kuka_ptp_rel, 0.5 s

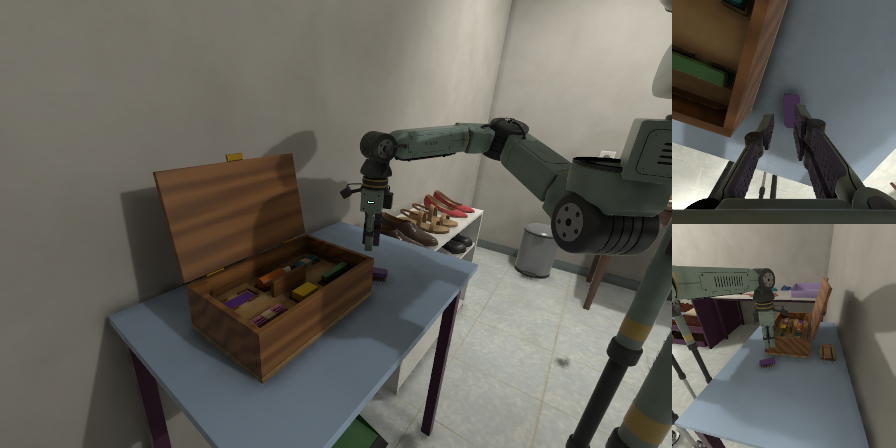R joints 53 107 -87 114 -74 86 37, 666 46 117, 1 0 -100, 41 -91 1, 26. Torso joints 615. Base. Camera 263 697 456, 58 -73 -36, -77 -63 3

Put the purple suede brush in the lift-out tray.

PTP_REL {A1 2.70, A2 -1.26, A3 -1.51, A4 2.27, A5 -1.66, A6 -1.28, A7 -1.08}
GRIP(53.7)
